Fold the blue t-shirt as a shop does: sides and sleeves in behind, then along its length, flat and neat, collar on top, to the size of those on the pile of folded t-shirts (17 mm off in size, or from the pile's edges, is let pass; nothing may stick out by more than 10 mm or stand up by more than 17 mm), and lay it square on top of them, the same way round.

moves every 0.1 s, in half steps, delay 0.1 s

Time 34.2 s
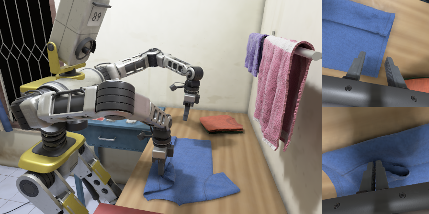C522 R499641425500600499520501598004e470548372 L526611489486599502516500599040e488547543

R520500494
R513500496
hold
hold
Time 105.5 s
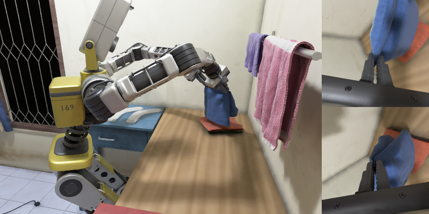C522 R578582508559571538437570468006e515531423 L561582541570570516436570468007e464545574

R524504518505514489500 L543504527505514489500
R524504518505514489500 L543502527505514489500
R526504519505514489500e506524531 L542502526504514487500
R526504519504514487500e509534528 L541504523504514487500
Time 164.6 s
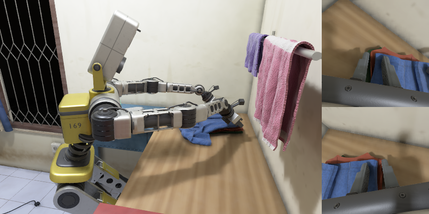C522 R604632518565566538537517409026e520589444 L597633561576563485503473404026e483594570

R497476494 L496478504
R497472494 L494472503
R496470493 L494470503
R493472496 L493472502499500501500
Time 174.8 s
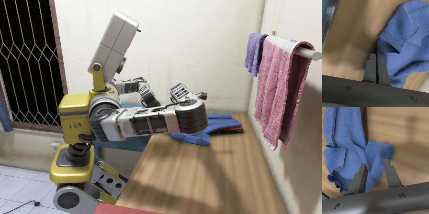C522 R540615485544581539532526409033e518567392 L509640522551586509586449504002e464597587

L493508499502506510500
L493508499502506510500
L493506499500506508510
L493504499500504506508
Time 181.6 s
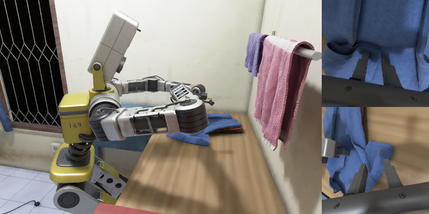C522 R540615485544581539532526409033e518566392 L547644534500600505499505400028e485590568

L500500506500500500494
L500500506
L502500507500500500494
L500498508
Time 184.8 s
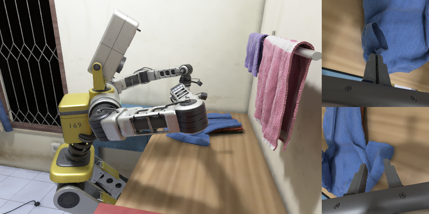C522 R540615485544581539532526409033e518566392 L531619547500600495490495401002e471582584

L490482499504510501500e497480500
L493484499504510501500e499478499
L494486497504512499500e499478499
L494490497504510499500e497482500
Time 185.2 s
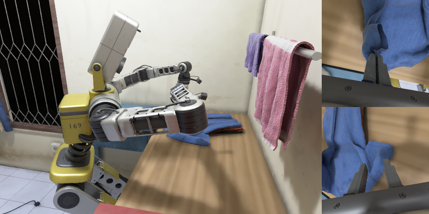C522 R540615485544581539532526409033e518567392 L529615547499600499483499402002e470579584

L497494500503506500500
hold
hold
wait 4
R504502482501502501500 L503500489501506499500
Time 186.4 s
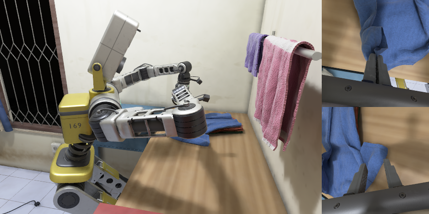C522 R542616479544581538529527408033e516568386 L529615542501600504473504404002e472576582

R509504464500506506500 L504510473507512498500
R508504466501506504500 L505512472507512498500
R507504470501506504500 L505514472508512497500
R505502474500504506500 L504514473507514496500
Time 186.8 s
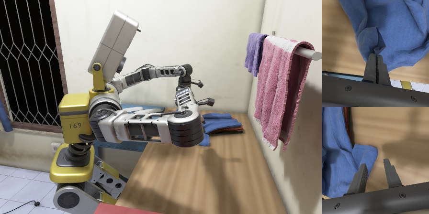C522 R544617471542583537524529408033e513570379 L530617536503599509464510407002e476576578

R507502476500504506500e487496482 L504516473507514496500
R504504479501506504500e488496486 L505522472507512496500
R503504483500506503500e493500490 L507524470507512496500
R503504486499504504500e496506490 L505526472507512496500
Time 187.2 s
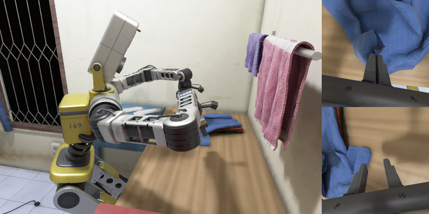C522 R545617466541584536520531407033e510570375 L531621530508599515455517412002e479577575

R504504487500504503500e496504493 L505528474510512496500
R503504489500504503500 L505528477510512496500
R501504490500502503500 L504526479507512496500
R503504491500502503500 L504524482506512497500
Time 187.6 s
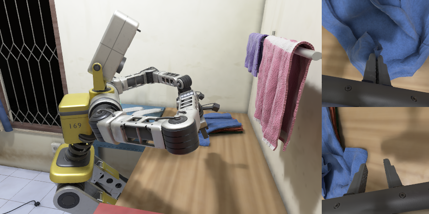C522 R545618463540585535516531406033e509571373 L533627524512597520448524418002e483578571

R503504491500504503500 L504524484504510496500
R501504490500504503500 L503524486504508496500
R501504493500502503500 L503524486504508496500
R500504494500502503500 L501522487504508496500
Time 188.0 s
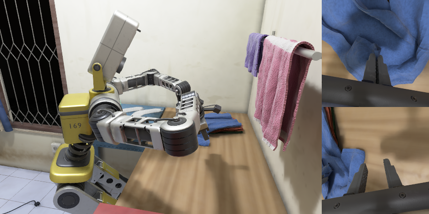C522 R546619461539586534513531406033e509572372 L533633521517596523443529423002e485580568

R501504496500504503500 L501524490506508497500
R500504497500504503500 L503524491506508497500
R500504497500502503500 L504522493503508497500
R500502500500502503500 L501512496
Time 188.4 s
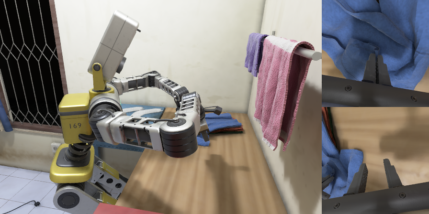C522 R546620460537587533510532406033e508572372 L534638518521594526439533428002e487582566

hold
hold
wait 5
L500504500501500499500
L500510497503502497500
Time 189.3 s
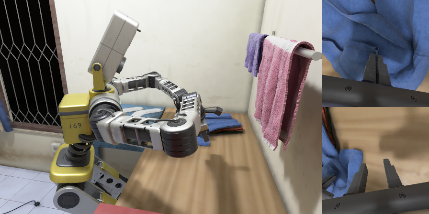C522 R546620460537587533509532406033e509572372 L534639518522594525438534429002e487583566

L499512496
L497508494504502499500
L498506493
L498506493503502497510
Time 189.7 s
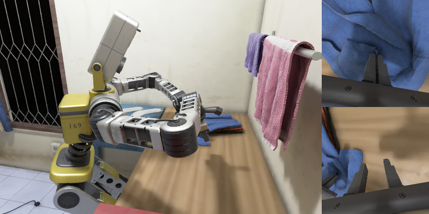C522 R546620460537587533509532406033e509572372 L534641517524593527438536430002e487584565

L497506494501502499508
L494504494500500500508
L493504493
L493502490500500500509
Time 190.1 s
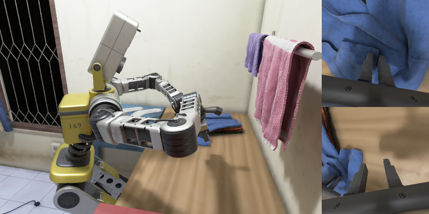C522 R546620460537587533509532406033e509572372 L533643515525593528438537431021e488585564

L493502490
L493500493
L493494496499498501500
L494486497496496504503
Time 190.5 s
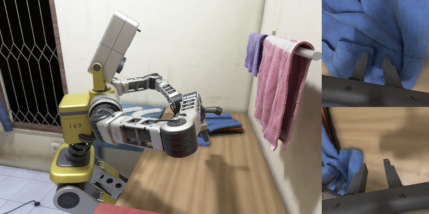C522 R546620460537587533509532406033e509572372 L531643514525593528438538431030e488585564

L496478499496494504500
L499470499494494503500
L499466499494494503500
R501500501499500501500 L496466501496492504500
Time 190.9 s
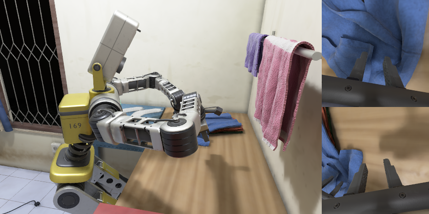C522 R546620460537587533509532406033e509572372 L531638513522594526439534428033e488583564

R503504511494502506500 L493468507493486504500
R505508524493504510500 L492468517489482506500
R505512530490506513500 L488466533489480506500
R505512527490508513500 L484464543489480506500
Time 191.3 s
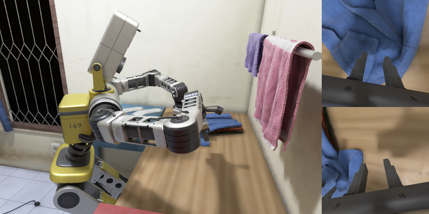C522 R547621463533589530506529405033e511571376 L529631515516596522446527420033e486580566

R505512527490508513500 L481464554489480506500
R505512527490506513500 L479464563489478506500
R505514524490506513500 L479468568489478506500
R505514524492506514500 L477472570490480507500
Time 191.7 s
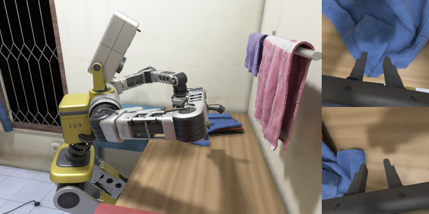C522 R548624469525594521498522402033e517570387 L525623526509598515459517411033e479578576

R505514524492506514500 L479480568490480507500
R505512521490506513500 L480488564487480504500e448498539
R503512520493504510500 L480494561487480496500
R503514520496502507500 L481496560487480488500
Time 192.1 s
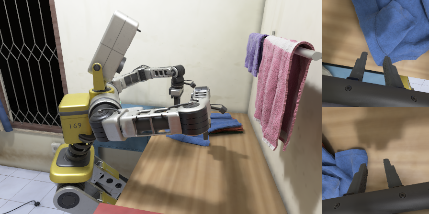C522 R549627474516598513492515401033e521570397 L520618541502600507473507404033e467578586

R503514520496502507500 L483498558486480486500
R502514518496502507500 L483500558484480485500
R503514517496502507500 L481500560484480485500
R505516515497502509500 L481500560486480486500
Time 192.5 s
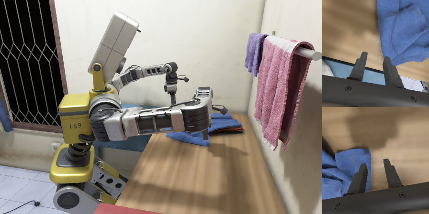C522 R549630478510599510489511401033e523571404 L516618554513599497488498401033e451581595

R503516517497502509500 L483500561487480485500
R502516516496502507500 L480500561486480483500
R503516514496502507500 L480498564484480485500
R503514511497502506500 L483500558486482486500
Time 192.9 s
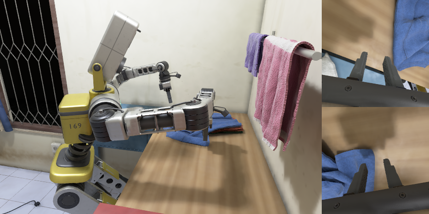C522 R550633482504600507487507401033e524574410 L512617568526596489503488401033e433584599

R502508507499502504500 L491500536491488492500
hold
hold
hold
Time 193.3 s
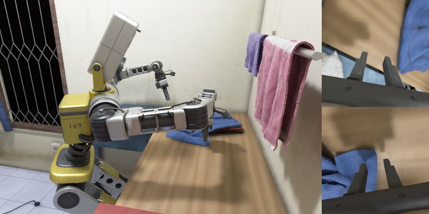C522 R551635483501600505486505401033e524575413 L509617576533593485511480403033e423585599

R500506500 L500500500
R501512501500502500500
R501518501500504500500
R499520501500504500500
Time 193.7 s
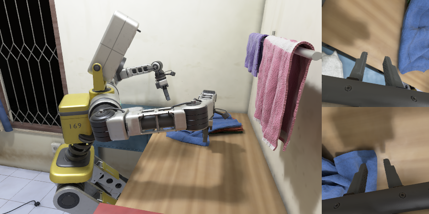C522 R551636483500600505485505401033e525576413 L509617576533593485511480403033e423585599

R499520501500504500500
R499520501500504500500
R499522501500504500500
R499522501500504500500
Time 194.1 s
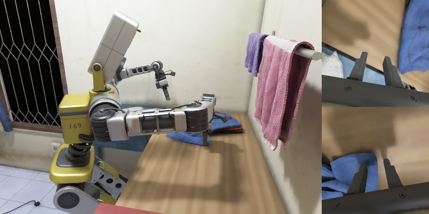C522 R550641484501600505482505402033e525578414 L510617576533593485511480403033e423585599

R500518503500504500500
R501514501e500500503
hold
R500500500501502499494
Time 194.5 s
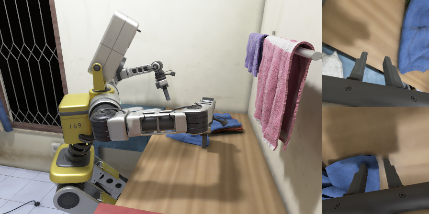C522 R550645484501600505479505402033e525579414 L510617576533593485511480403033e423584599

R500500503
R501500504499500499495
R502500507
R503500506500500500494
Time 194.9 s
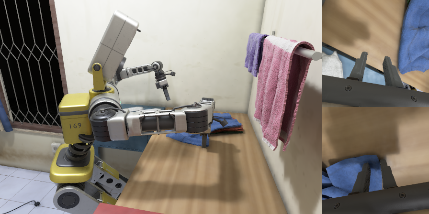C522 R550645485502600505479506402021e525579415 L510617576533593485511480403033e423584599

R500500506
R500500506500500500495
R502500507
R502500507500500500497
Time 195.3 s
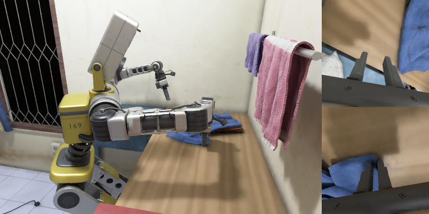C522 R551645486502600505479505402011e525579416 L510617576533593485511480403033e423584599

R500500506
R500500506500500500495
R502500507
hold
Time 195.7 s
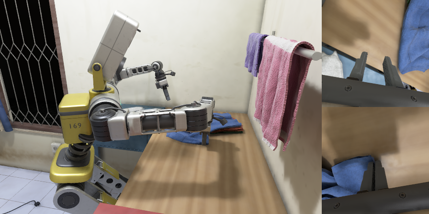C522 R551645487502600505479505402002e525579418 L509617576533593485511480403033e423584599

R500500503
hold
hold
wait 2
R497486500499498501500
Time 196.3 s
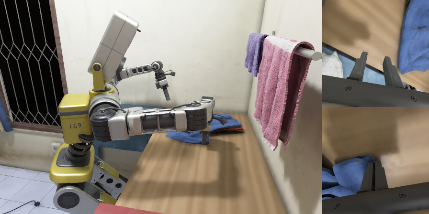C522 R551645488502600505479505402002e525579418 L510617576533593485511480403033e423584599

R494472500496494501500
R493464502496492501500
R492464503496494501500
R492466503494494500500
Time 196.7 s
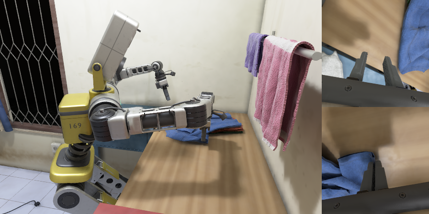C522 R550639488500600503483503402002e525577419 L510617576533593485511480403033e423584599

R490466504494494500500
R486468506497490500500
R486466509500488500500
R485466510500486500500
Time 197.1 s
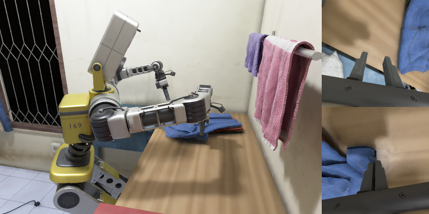C522 R547631489501600500489500401002e524572421 L510617576533593485511480403033e423584599

R482466513500486500500
R481468517500486500500
R482468519500486500500
R483470520500486500500
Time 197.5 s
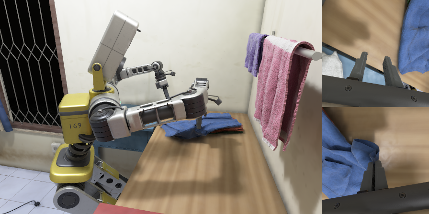C522 R543624493501600500500500400002e523569423 L510617576533593485511480403033e423584599

R483474520500486500500
R482478522500484500500
R483480523500480500500
R486482523500478500500
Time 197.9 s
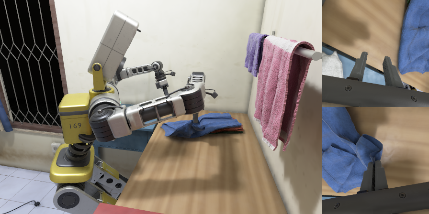C522 R539618497501600500511500401002e522566427 L510617576533593485511480403033e423584599

R486482526500478500500
R486484529500480500500
R486488526500480500500
R493494516
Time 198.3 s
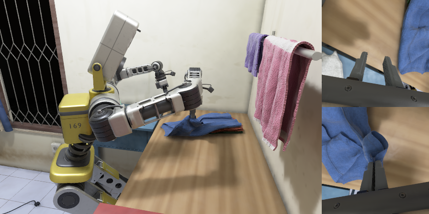C522 R536615503501600500527500404002e521565432 L510617576533593485511480403033e423584599

R497498506501496501500
hold
hold
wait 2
R497502514497492494500
